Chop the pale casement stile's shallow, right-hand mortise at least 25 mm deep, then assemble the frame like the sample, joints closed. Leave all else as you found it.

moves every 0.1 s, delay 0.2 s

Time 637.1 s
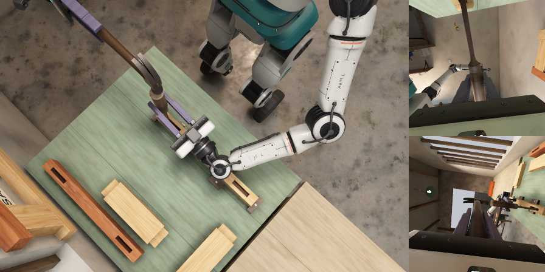C577 R440684351571488431508599492034e424689466 L467731325431484571428499430034e580719303

R505451499489499489500e500504496 L501505500
R497518500503499502500e500501499
R486596502519500520500e500498502
R481636506527501528500e500500501
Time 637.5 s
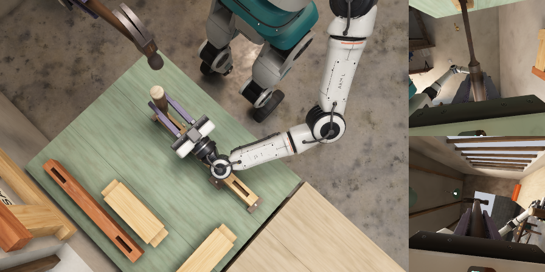C577 R443663351569469435522595478034e424689465 L467731325431484571428499430034e580719303

R489578505515500514500e501503500
R501498500501500499500e500499501
R503450495501501499500e497485503
R502425495501500500500e494476499 L501505498
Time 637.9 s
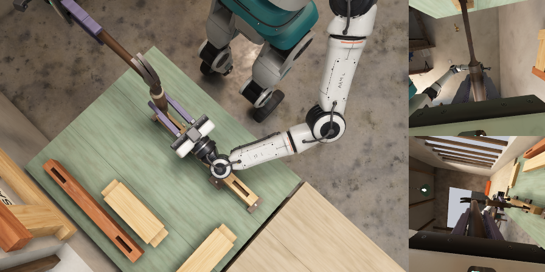C577 R438694352572497431502600497034e424690465 L467731326431485571428499430034e580719303

R501440498e495480497
R500479500499500498500e498493498
Re500502499
R500495500
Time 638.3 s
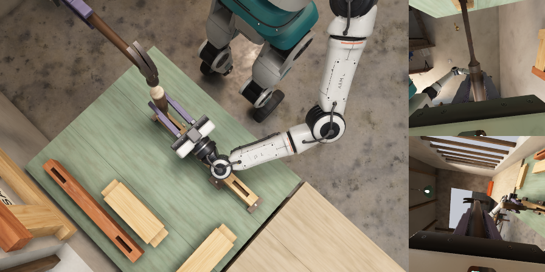C577 R439674351572500431500600500034e422682465 L467731325431484571428499430034e580719303

L501506500
R502492499495500495500
R510466498483500484500
R517445498473500474500
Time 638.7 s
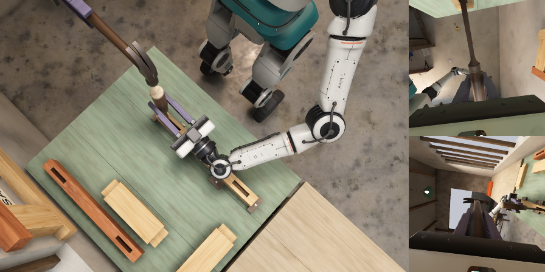C577 R439673351572498431501600499034e422682465 L467731325431484571428499430034e580719303

R510472500
R498525501502499501500
R487596502520500521500 L500505499
R481635506528501529500
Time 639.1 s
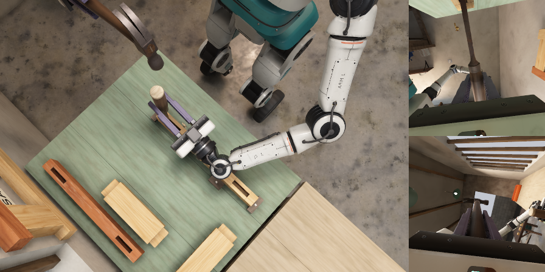C577 R443666351570473434519596481034e424689465 L467731325431484571428499430034e580719303

R489577505515500513500 L500506499
R501501501500500497500
R507465497497500495500
R510445496493500492500
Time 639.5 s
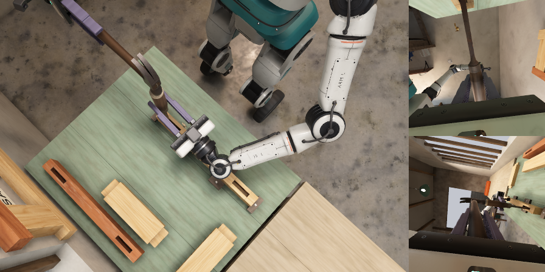C577 R438695352572496431502600497034e425691465 L467731325431485571428499430034e580719303

R511414496484500486500
R511407497481500481500e498499494
R505451499489499489500e499499497
R497519501503499502500e500499501
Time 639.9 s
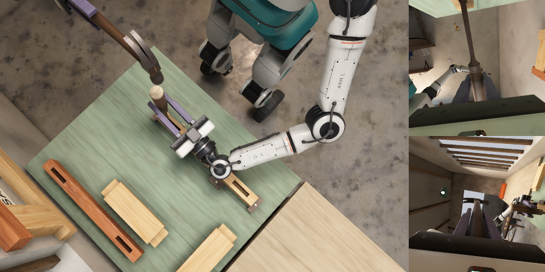C577 R443668351570476433516597482034e424690466 L467731325431484571428499430034e580719303

R486597502520500520500e501498505
R480636505527501528500
R489578505515500514500
R501500501501500499500
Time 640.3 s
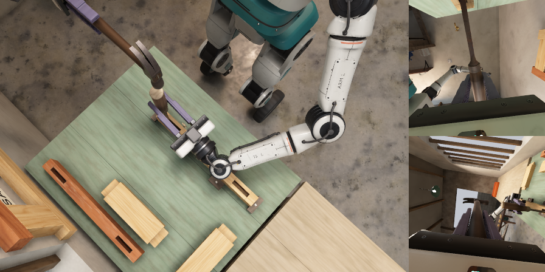C577 R440689351572501431499600500034e424688466 L467731325431484571428499430034e580719303

R503451496501500499500
R502428496501500500500 L501507498
R501440499
R501478500499500498500 L501506500
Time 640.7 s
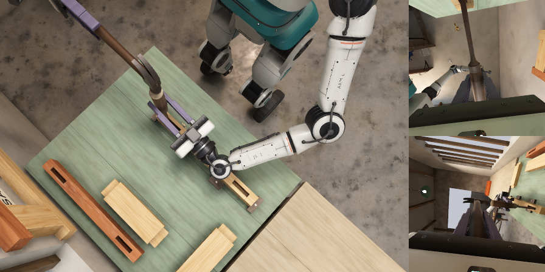C577 R439683351572500431500600500034e424688465 L466731325431484571428500430034e580719303

hold
R499496499
R502491499494500494500
R511466498482500483500
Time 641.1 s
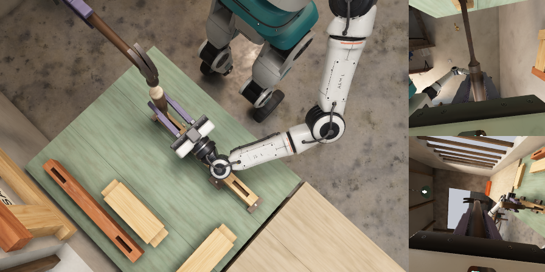C577 R439674351572502431499600502034e423683465 L467731325431484571428499430034e580719303

R516446499472500473500e505523499
R509472501e503514498
R498525501502499501500e501503501
R487596502521500521500e500496504
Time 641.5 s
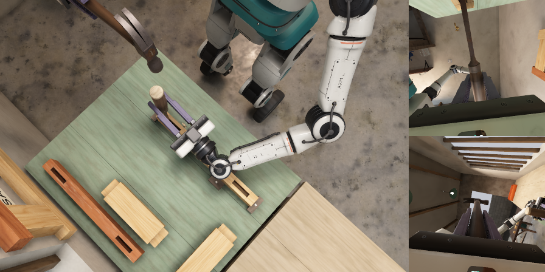C577 R444661351568466435524594475034e424690465 L467731325431484571428499430034e580719303

R481634505528500529500e500498501
R489577505515500514500e500502499
R501501500500500497500e502503503
R507466497496500495500e501496506 L501505498
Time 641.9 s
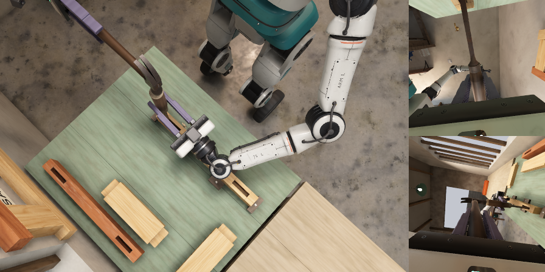C577 R438696352573502431497600499040e424688465 L467731325431485571428499430034e580719303

R509446496492500492500e500495504
R512414497484500484500e500498501 L501506500
R512406498481500480500e500504496
R505451499e500504496
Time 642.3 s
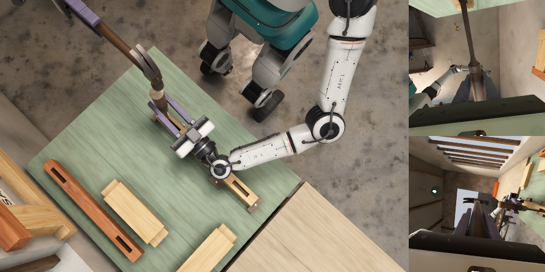C577 R442674351571480432513598486034e424689466 L467731325431484571428499430034e580719303

R496518500502499502500e500501499
R486597502520500520500e500498503 L500506499
R480636505528501529500e500499501
R489579505515500514500e501503500
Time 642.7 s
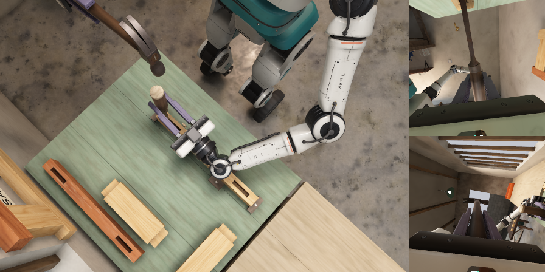C577 R442671351571480433513598485034e424689465 L467731325431484571428499430034e580719303

R501498501500500498500e501501502
R503450496501500499500e497484503
R501427495502500500500e494475499
R501440497e496482498 L501507499
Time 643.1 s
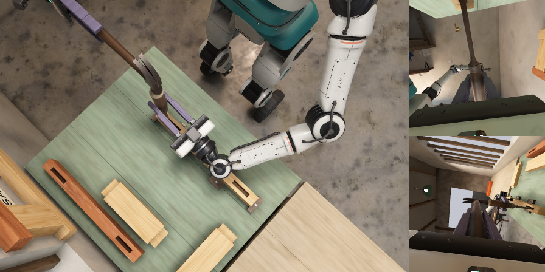C577 R439692352572498431501600498034e424690465 L467731325431484571428499430034e580719303

R500478500e499495500
R498496500498500498500e500502500
R499496499e500504498
R501496499496500496500e500504498 L501506500
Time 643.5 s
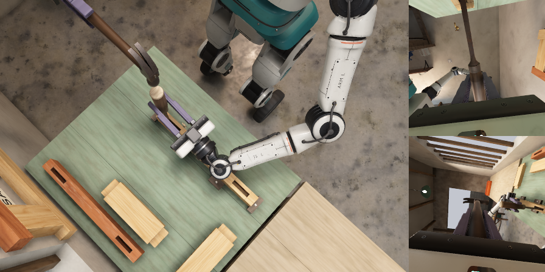C577 R439674351572502431498600502034e422682465 L467731325431484571428499430034e580719303

Re500503499
R500498500
R501493499495500495500 L501506499
R510467498483500483500
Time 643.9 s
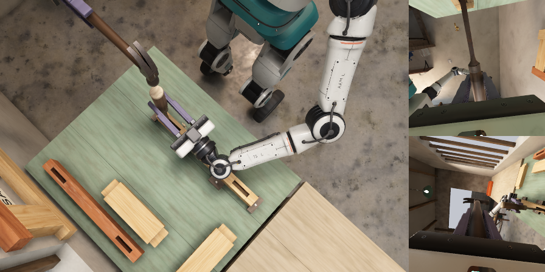C577 R439674351572500431500600500034e422682465 L467731325431484571428499430034e580719303

R516446499473500473500
R508473501
R497525501502499501500
R487595502520500521500
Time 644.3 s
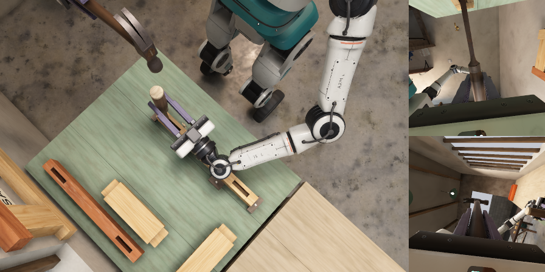C577 R443660351568466435524594476034e424689465 L467731325431484571428499430034e580719303

R482635506528501529500
R489578505515500514500
R501500500500500497500
R507465496496500494500
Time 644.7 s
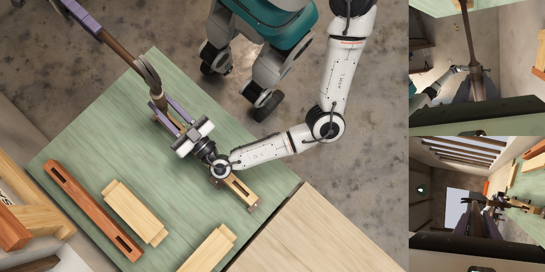C577 R438696352572501431498600499040e424689465 L467731325431484571428499430035e580719303

R510445497492500492500
R511414497484500485500
R511407497481500480500e498497495
R505451499e499497498
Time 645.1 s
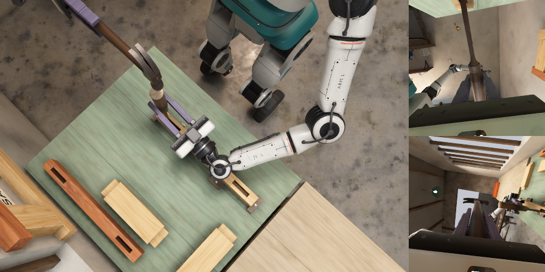C577 R441679351571485431510599489034e424691466 L467731325431484571428499430034e580719303

R496518501502500502500e500499501
R486598502520500520500e500498503
R481636505528500529500e500499500
R489579505515500514500e501503500
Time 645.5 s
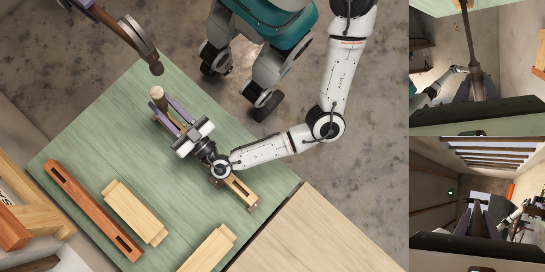C577 R442671351571479433514598484034e424689465 L467731325431484571428499430034e580719303

R501498500501500499500e501501502
R503450496501500499500e497485503
R502426495501500500500e494475500
R501440498e496482499
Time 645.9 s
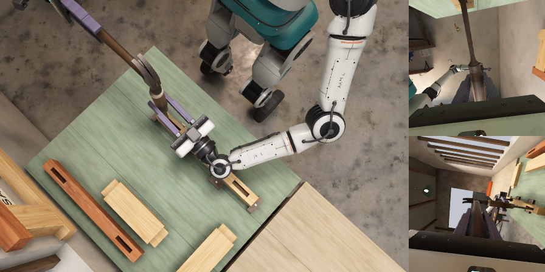C577 R438692352572498431502600498034e424690465 L467731325431484571428499430034e580719303

R500478500e499494500
Re500502499 L500507499
R500496499497500496500
R501496499
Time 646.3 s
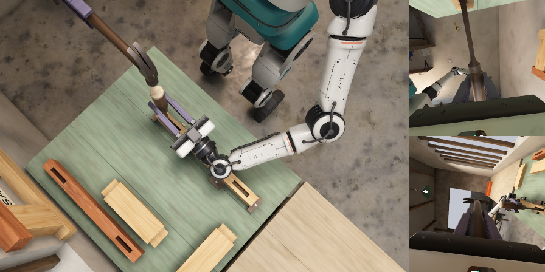C577 R438674351572502431498600501034e422682465 L467731325431484571428499430034e580719303

R502491499495500495500
R511466498483500483500
R518446497473500473500
R510473500
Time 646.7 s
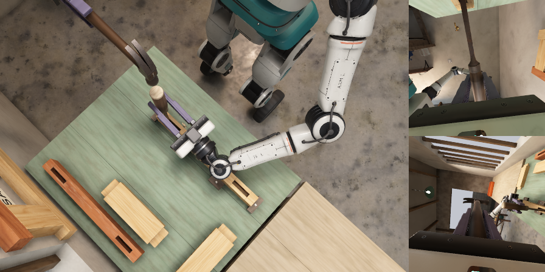C577 R441668351571487431509599491034e423685465 L467731325431484571428499430034e580719303

R498525501502499502500 L501506499
R486596502520500521500
R481635505527501528500
R489577505515500514500
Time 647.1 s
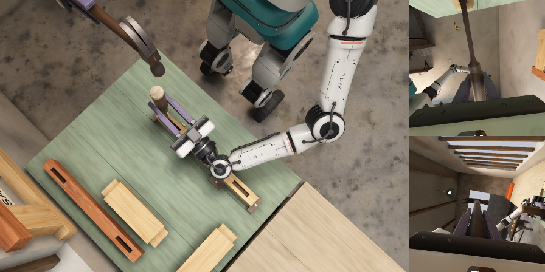C577 R442672351571480433513598485034e424690465 L467731325431484571428499430034e580719303

R502498500499500497500
R508464498495500494500 L500501499
R509443497492500491500e498490503 L500503499
R511413497484500485500e498493500 L500504501
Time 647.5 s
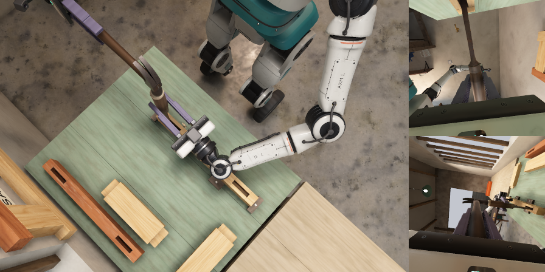C577 R440691351572495431503600496034e425691465 L467733325431485571428500430034e580720303

R511408498481500480500 L500505501
R505451499489499488500
R497518501502499502500
R486597502519500520500 L500505500500500500500
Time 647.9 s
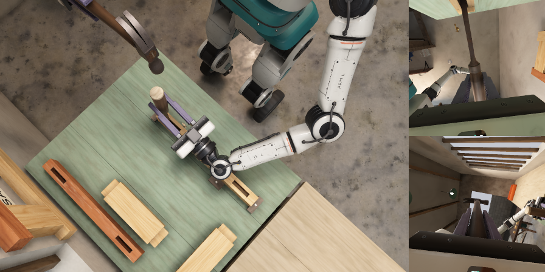C577 R444660351568468434522595477034e424690465 L467733325431485571428499430034e580720303

R480636505528501529500 L500506500
R489578504515501514500
R501496500500500499500
R503450496501500498500
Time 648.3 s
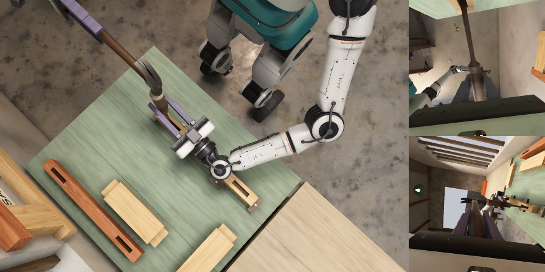C577 R438696352572504431496600501039e424689465 L467733325431484571428499430035e580720303

R502425495501500499500e494473500
R501440498
R500479500 L501505500
hold
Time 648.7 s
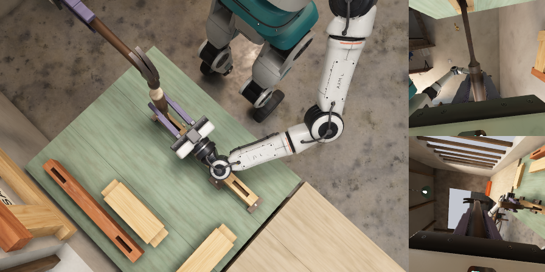C577 R439675351572501431499600501034e423685465 L467733325431484571428499430034e579720303

R499495499 L501506500
R502491499493500494500
R510468498481500481500
R514451498472500472500 L500505500
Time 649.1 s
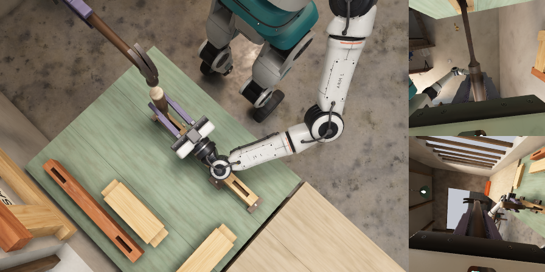C577 R439674351572503431498600502034e422682465 L467733325431484571428499430034e579720303

R507477500
R498526501502499501500
R489595502520500520500
R482635505527501528500e498494501
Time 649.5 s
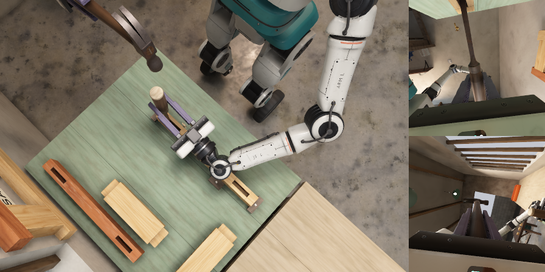C577 R442668350570473434519596481034e424691464 L467733325431484571428499430034e579720303

R489578504514500514500e499497499
R501501500500500498500e500499501
R507465497497500495500e500495505 L501506499
R509445497493500492500e499495503
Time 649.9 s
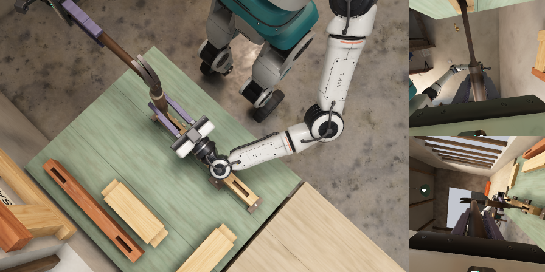C577 R438696352572496431502600496034e424691464 L467733325431484571428499430034e579720303

R511414497485500486500e500499500
R510407497482500481500 L501505500
R505451499489499488500
R497518501502499502500
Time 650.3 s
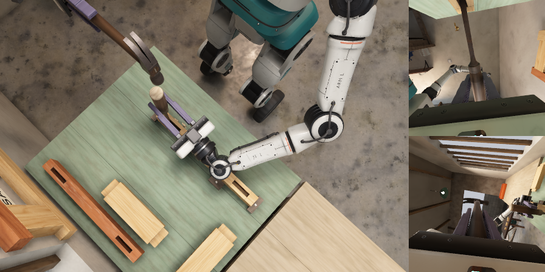C577 R442669350570476432517597482034e424690465 L467733325431484571428499430034e579720303

R487597502519500520500 L500506500
R481636505528501529500
R489579505515500514500
R501500500501500498500
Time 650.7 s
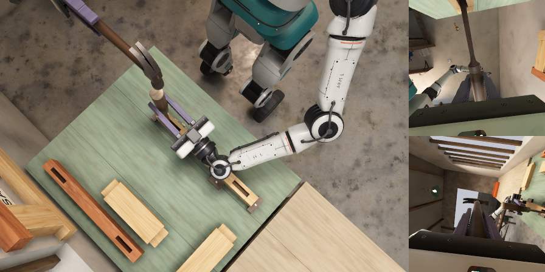C577 R438695351572503431496600501036e424690465 L466733325431484571429499430035e579720303

R504450496501501499500e495480504
R503427496503500502500
R501439498
R500477499499500499500
